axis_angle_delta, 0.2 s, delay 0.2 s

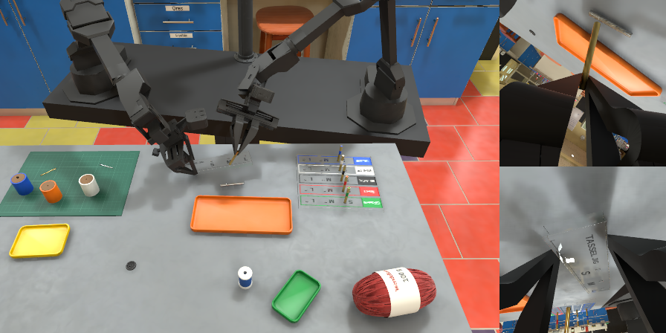R 403 -33 16, -18 42 -89, -92 -40 0, 45. L 411 88 94, 83 -12 -55, -12 92 -38, 5. Camera 1058 223 715, -69 -11 -72, -16 99 0

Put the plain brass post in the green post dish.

right rotation: -0.68 0.03 0.73 0.1; gripper: 3.5
left position: 5.0 7.1 -0.2; rotation: -0.58 0.30 0.76 32.9; gripper: 0.0
